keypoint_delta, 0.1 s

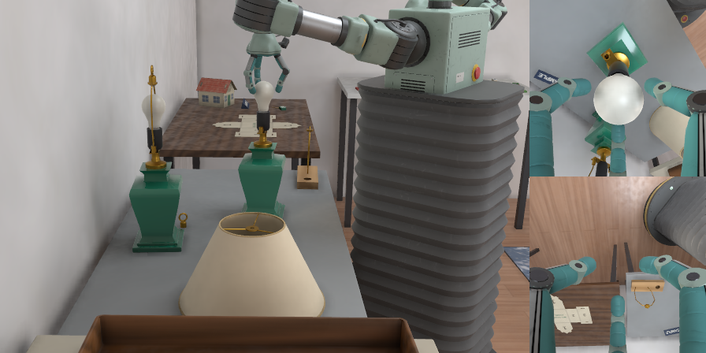R 522 249 2336, 0 100 0, -55 0 -84, 56, tips 0 -36 146, 31 18 146, -31 18 146. L -1 321 1845, 0 100 0, 98 0 -22, 67, tips 0 42 146, 35 -21 146, -36 -20 146. Base. Camera 1421, 0 30 95, 100 -1 0

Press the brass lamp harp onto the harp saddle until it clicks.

R500500500t500500500i500500500m500500500 L502466505482500507519500494t500488500i491506500m510505500 B500500500
